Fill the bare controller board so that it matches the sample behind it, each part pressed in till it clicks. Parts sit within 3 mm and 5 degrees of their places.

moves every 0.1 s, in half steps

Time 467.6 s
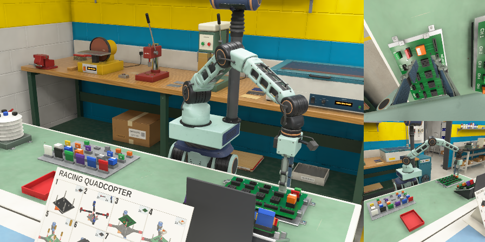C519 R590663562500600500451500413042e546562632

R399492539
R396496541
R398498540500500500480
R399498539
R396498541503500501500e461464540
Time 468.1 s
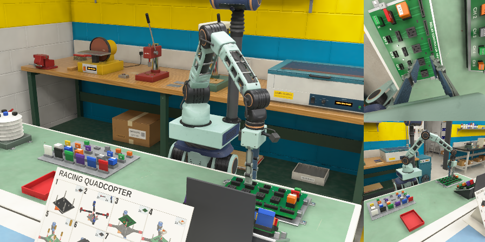C519 R562662573500600499451499413029e530547643

R396498541
R398500540
R398500540
R396498541
R398498540
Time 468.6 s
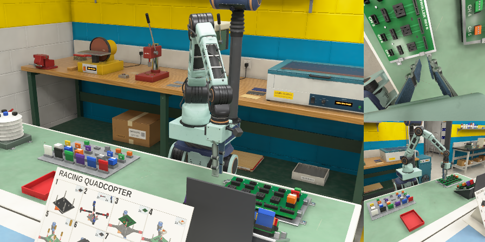C519 R533661585500600499451499413022e520539655

R398498540
R399500539
R396500541
R398498540
R398498540
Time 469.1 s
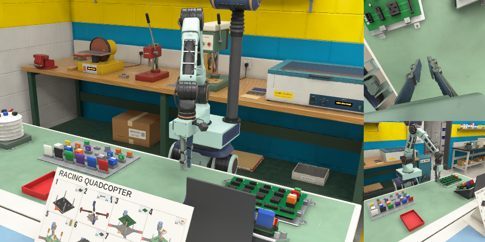C519 R504661596500600499451500413022e511535664

R398498540
R396498541
R396500541
R396500541
R398498540
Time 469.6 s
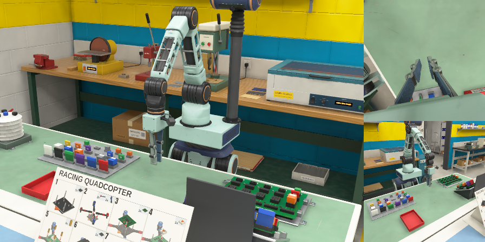C519 R476661607500600500451500413022e504534669

R398498540
R399498539
R396500541
R396500541500500500500
R398498540
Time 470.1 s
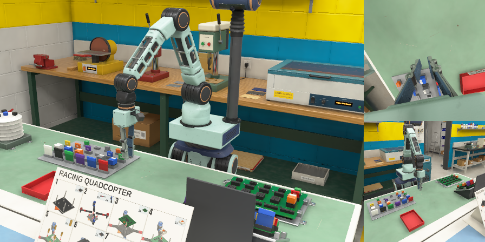C519 R447660619500600500451500413022e494536670

R398498540
R398500540
R398502540
R403506538
R413512535
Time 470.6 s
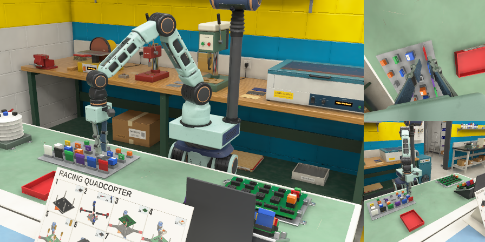C519 R419661630501600500451500413022e480542670

R436520524e464524490
R464526513
R488522502
hold
R500502500
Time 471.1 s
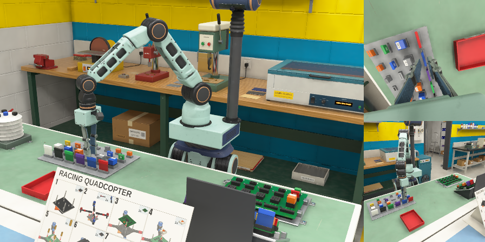C519 R410666633500600500451500413022e473546669

hold
hold
R501514502
R501528502
R500530500
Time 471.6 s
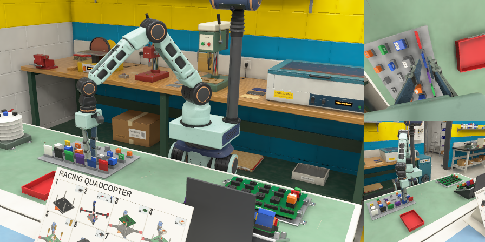C519 R410670634500600500451500413022e472547668

R500522500
hold
hold
R500500500
R500500500500500500478
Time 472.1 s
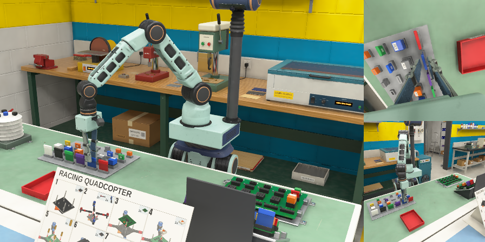C519 R410672634500600500451500413022e471548668

hold
hold
hold
hold
hold
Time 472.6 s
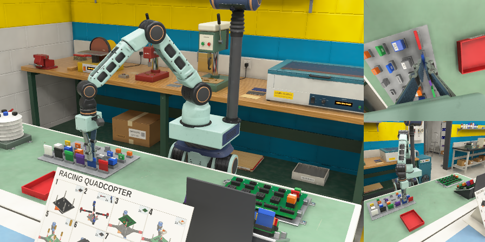C519 R410671634500600500451500413006e471548668

hold
hold
R500480500
R502454499
R508424497
R514406493
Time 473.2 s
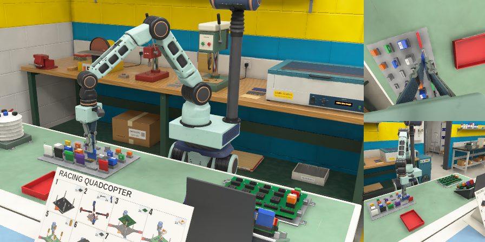C519 R411659633499600500451499413006e475545670

R532404484
R555418475
R577450465
R593480457
R598500453
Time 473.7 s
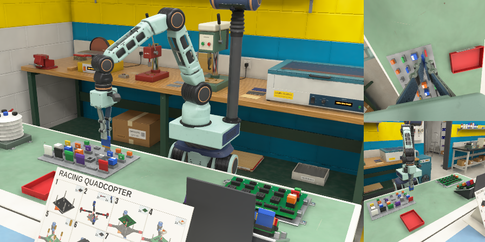C519 R430644624499600500451499413006e490536674

R600506452
R600508452
R600508454
R598508453
R598508453
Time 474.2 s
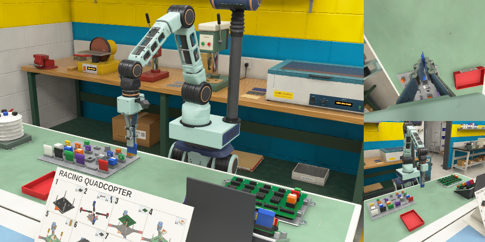C519 R458647611500600500451500413006e500533674

R598508455
R598508455500500500500
R600510452
R600510452
R600508452
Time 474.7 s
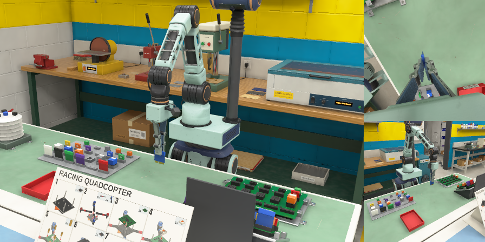C519 R485649598499600500451500413006e506533671

R598508453
R598508455
R598508455
R600508452
R600510452
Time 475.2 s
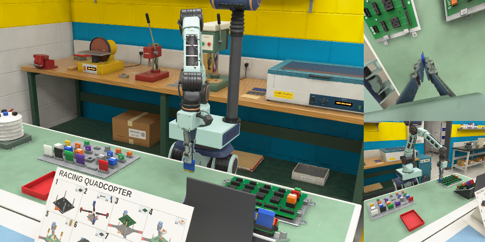C519 R513651585499600501451500413006e511536661

R598508453
R598508453
R598508455e535522457
R600508452
R600508452
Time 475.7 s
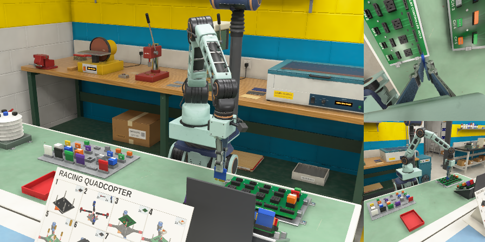C519 R540654572500600501451500413006e520543649

R600510452
R598510453
R598508455
R598508455
R598508453
